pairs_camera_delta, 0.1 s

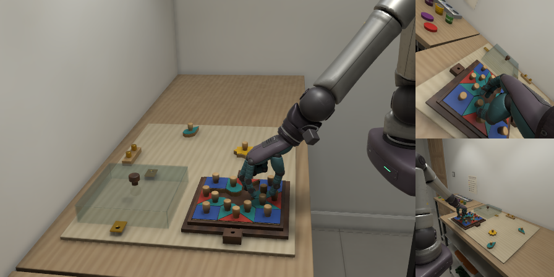R 128 121 1092, 0 93 37, -100 -1 3, 29, tips 15 24 124, 24 68 126, 6 69 125, -10 42 58, -22 41 52. Base. Camera 626, -4 -92 -40

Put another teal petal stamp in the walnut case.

position x=-19 y=-41 z=+32 rotation rx=+0.2 ry=+0.5 rz=+0.1 grip=+3 thumb thumb_x=+0 thumb_y=-1 thumb_z=+0 index index_x=+0 index_y=+3 index_z=+0 middle middle_x=+0 middle_y=+1 middle_z=+0 ring ring_x=+0 ring_y=-2 ring_z=+6 little little_x=+1 little_y=-2 little_z=+6 | base forward=+0 left=+0 turn_left=+0.0
